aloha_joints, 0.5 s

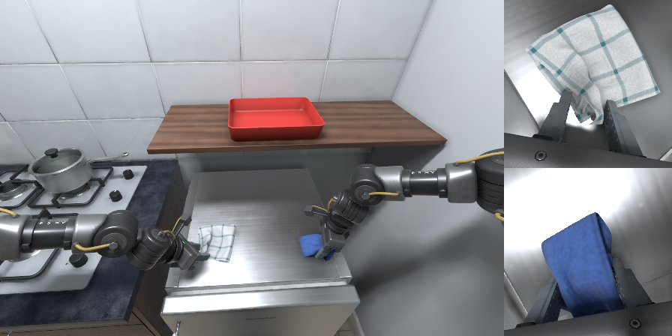R joints 87 39 -115 100 -52 -3 -109, 508 -248 864, 5 20 -98, 98 -22 0, 54. L joints 75 38 -109 111 -29 -31 -83, 516 130 866, 40 -41 -82, -72 -69 0, 39. Torso joints 796. Base. Head -4 39. Camera 135 -5 1504, 78 -6 -63, -7 -100 0
[1.308, 0.663, -1.910, 1.940, -0.512, -0.545, -1.441, 0.35, 1.512, 0.686, -2.013, 1.746, -0.907, -0.060, -1.898, 0.49, 0.796, 0.000, 0.000, 0.000, -0.070, 0.679]

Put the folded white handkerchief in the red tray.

[1.305, 0.650, -1.911, 1.927, -0.518, -0.541, -1.439, 0.13, 1.510, 0.683, -2.013, 1.739, -0.905, -0.058, -1.901, 0.31, 0.796, 0.000, 0.000, 0.000, -0.070, 0.679]
